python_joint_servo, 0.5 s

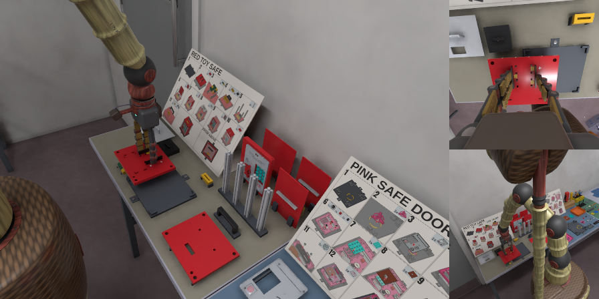R joints -18 11 36 105 2 27 17, 474 152 879, -1 1 -100, -1 -100 -1, 56. Torso joints 234. Base. Camera 207 -564 1514, 48 60 -63, 81 -58 7
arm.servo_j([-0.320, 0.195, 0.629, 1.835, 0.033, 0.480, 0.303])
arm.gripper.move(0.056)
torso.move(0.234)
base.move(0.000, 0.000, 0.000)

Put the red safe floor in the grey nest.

arm.servo_j([-0.138, 0.205, 0.659, 1.848, 0.006, 0.430, 0.145])
arm.gripper.move(0.047)
